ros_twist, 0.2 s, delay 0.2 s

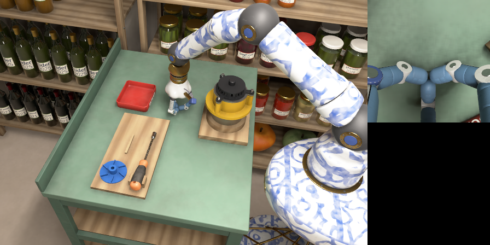R 542 -265 2, 1 -1 -100, 97 24 0, 4, tips 0 -10 133, 10 5 132, -8 4 133. Base. Camera 386 595 879, 10 -67 -73, -98 -18 3

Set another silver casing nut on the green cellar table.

twist: {linear: {x: 0.000, y: 0.000, z: 0.000}, angular: {x: 0.00, y: 0.00, z: 0.00}}
gripper: {position: 0.006}
thumb: {thumb_x: 0.000, thumb_y: -0.028, thumb_z: 0.014}
index: {index_x: 0.045, index_y: 0.028, index_z: 0.030}
middle: {middle_x: -0.040, middle_y: 0.017, middle_z: 0.025}
cmd_vel: {linear: {x: 0.000, y: 0.000}, angular: {z: 0.00}}
